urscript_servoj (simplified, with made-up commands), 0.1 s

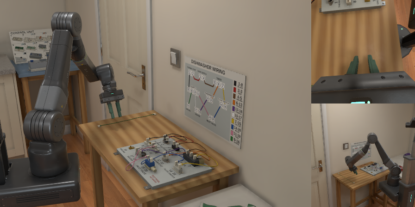R joints -65 44 89 -19 70 -31, 361 337 77, 14 -45 -88, -96 -28 -1, 26. Torso joints 462. Base. Camera 215 -1306 723, 19 92 -34, 98 -21 -1
servoj([-1.1359, 0.7607, 1.5453, -0.3393, 1.2273, -0.5371])
rq_move(195)
set_torso([0.462])
set_base([0.000, 0.000, 0.0000])

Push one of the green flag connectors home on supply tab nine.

servoj([-1.2705, 0.8486, 1.4361, -0.3204, 1.3727, -0.4363])
set_base([0.000, 0.000, 0.0001])
